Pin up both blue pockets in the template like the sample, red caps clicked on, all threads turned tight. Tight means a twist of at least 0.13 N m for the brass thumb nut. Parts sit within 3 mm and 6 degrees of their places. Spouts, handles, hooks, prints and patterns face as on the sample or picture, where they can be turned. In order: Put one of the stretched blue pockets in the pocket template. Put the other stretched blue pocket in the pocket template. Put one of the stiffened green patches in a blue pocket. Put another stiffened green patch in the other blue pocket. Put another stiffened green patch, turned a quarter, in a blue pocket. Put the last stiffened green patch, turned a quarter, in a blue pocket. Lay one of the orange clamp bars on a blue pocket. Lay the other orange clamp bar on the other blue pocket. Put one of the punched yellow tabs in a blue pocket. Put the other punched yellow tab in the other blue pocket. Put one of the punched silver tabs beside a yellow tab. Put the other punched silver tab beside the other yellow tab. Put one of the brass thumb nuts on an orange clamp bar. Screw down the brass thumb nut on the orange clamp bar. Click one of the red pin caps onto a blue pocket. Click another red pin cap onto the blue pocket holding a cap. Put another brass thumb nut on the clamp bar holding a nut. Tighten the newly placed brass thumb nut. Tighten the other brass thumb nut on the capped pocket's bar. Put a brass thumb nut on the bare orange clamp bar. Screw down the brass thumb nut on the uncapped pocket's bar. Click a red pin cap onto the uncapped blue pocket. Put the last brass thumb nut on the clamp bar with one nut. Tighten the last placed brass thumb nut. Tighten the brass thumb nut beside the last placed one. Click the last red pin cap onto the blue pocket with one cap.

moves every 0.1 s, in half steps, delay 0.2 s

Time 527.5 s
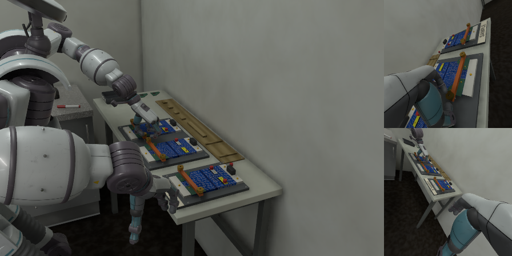C525 R479659447500600500550500587119t521486652i530630654m506630655e371576379 L452699644499599511406495533015t524467634i526418635m509446593e341603710

L473508503
L478508516i499497502
L488508527
L502508531i499499502
L518508526
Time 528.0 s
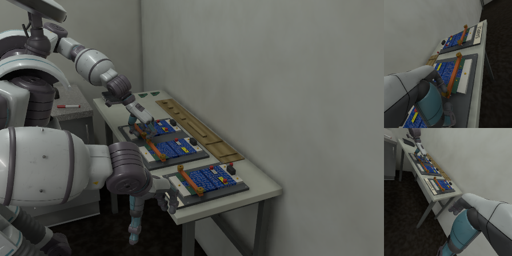C525 R479659447500600500550500587119t521486652i530630654m506630655e370576379 L447699644499599511406496533017t524467634i525414636m509446593e337603709

L526508514i499498502
L527508499
L524506485i499496502
L512506474i499495502e536500500
L498506471e523500500
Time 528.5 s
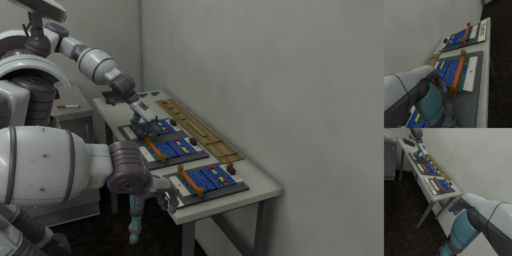C525 R479659447500600500550500587119t521486652i530630654m506630655e370576379 L451699648499599511406496533015t524467634i526418635m509446593e338602710

L484506478i499495502e502504499
L474508488i499495502e485502501
L472506499e476504498
L476508511e472500499
L488508521i499500501e480500498
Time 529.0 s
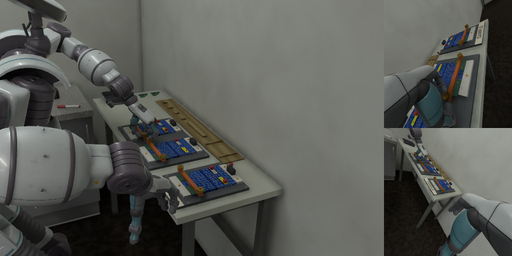C525 R479659447500600500550500587119t521486652i530630654m506630655e371576379 L449699643499599511406496533017t524467634i525414635m509446593e340602710

L499508528i500501501e489496500
L503504520i500501501e496498499
L505502509
L511498502i500501501
L522492501
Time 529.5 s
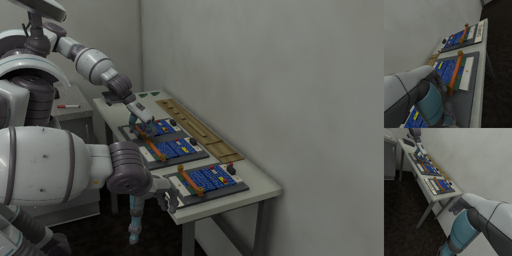C525 R479659447500600500550500587119t521486652i530630654m506630655e370576379 L447699646499599511406496533017t524467634i525415636m509446593e335602709

L523494492
L516498484i500501499
L508500487
hold
hold
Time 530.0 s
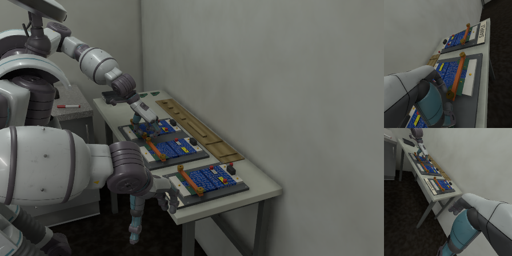C525 R479659447500600500550500587119t521486652i530630654m506630655e371576379 L452698645498599511406495533016t524467634i525416636m509446593e340602710

hold
L504504499493500498500t500501500i500499500
L509506497487500498500
L511506496485500499500
L511504496487496498500
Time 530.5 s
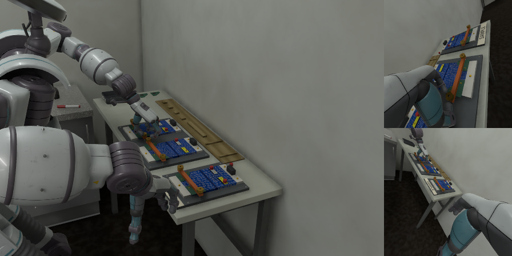C525 R479659447500600500550500587119t521486652i530630654m506630655e370576379 L452698644499600508406497533016t524467634i525416636m509446593e341602710

L506504498493476498500
L500502500497452499500e498514501
L497500499500440500500
L497500499502430499500
L498500501502420499500
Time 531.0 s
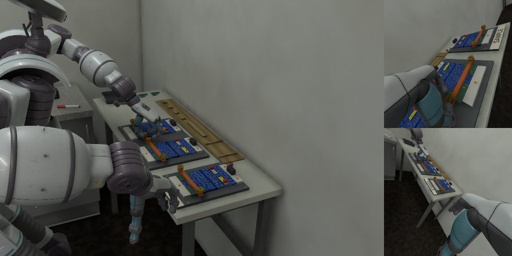C525 R479659447500600500550500587119t521486652i530630654m506630655e371576379 L454699643499600500401499510017t524468634i525415636m509446593e341604710

L500500500501412497500e569530497
L499500498502408499500
L499498496504406501500
L498500494504406501500e619540481
L499506496504432501500
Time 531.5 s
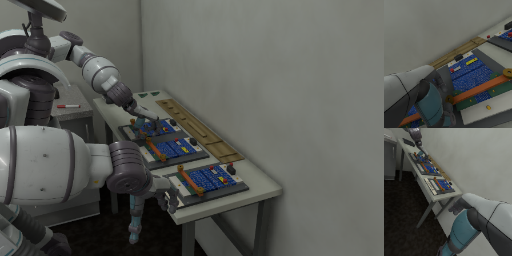C525 R479659447500600500550500587119t521486652i530630654m506630655e370576379 L453699643500600498422499438017t524468634i525415636m509446593e354612709

L499512498
L500516500503494501500
L498518501
hold
L500506500
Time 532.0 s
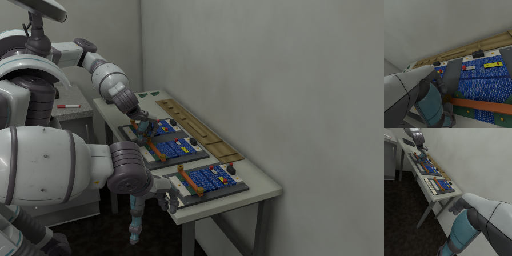C525 R479659447500600500550500587119t521486652i530630654m506630655e371576379 L453702643500600500452500412017t524468634i525415636m509446593e370619706

hold
Lt500497500i500503500
Lt500494500i501507500
Lt500491500i501509500
Lt500491500i501506500
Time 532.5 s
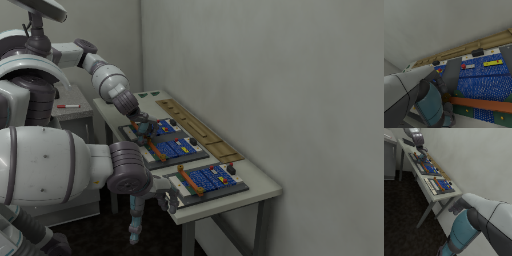C525 R479659447500600500550500587119t521486652i530630654m506630655e370576379 L453703643500600500452500413015t524466634i525417636m509446593e371620706

Lt500504499
Lt501500497i501505497m500500499
Lt501492494i502512493m500500496
Lt502483492i503517490
Lm500500496
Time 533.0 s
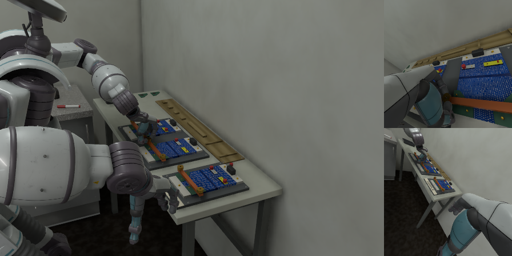C525 R479659447500600500550500587119t521486652i530630654m506630655e370576379 L453703643500600500452500412009t524464633i527424635m509446592e371620706

Lt502482493i503517492m500500496
L502496499500508500500m500500496
L502498499500534500500m500500496e465478510
L503498501500558500500m500500496
L501498502500568500500
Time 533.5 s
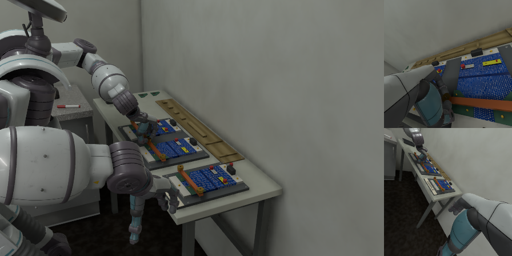C525 R479659447500600500550500587119t521486652i530630654m506630655e370576379 L453703643500600500447500415006t524462632i527425635m509445585e370620706

L501498502498570501500t503484493m500500496e418468514
L503498501498572501500
L503498501497572499500
L502498499497570499500i503516492m500499499e440470504
L502500499498570501500t501485494
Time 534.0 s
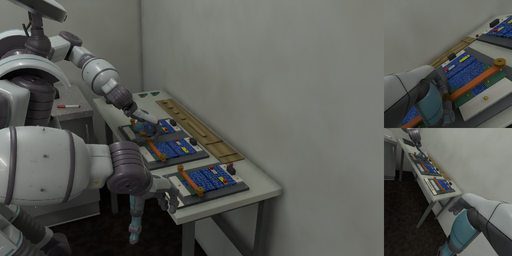C525 R479659447500600500550500587119t521486652i530630654m506630655e370576379 L454703643499600501407500464007t524462632i527425635m509445579e352612709

L500500500496568501500
L499498498496566501500
L499500498498560501500e503466501
L499500498498556501500
L497500497498544501500
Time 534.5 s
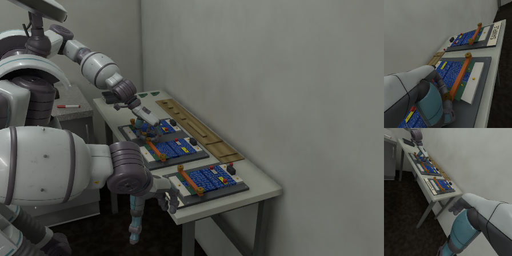C525 R479659447500600500550500587119t521486652i530630654m506630655e370576379 L454703643500600501403499525007t526462633i526424636m509444579e343605710

L496500495t498487494i503516491
L496500495499508503500
Lt497488494
hold
hold
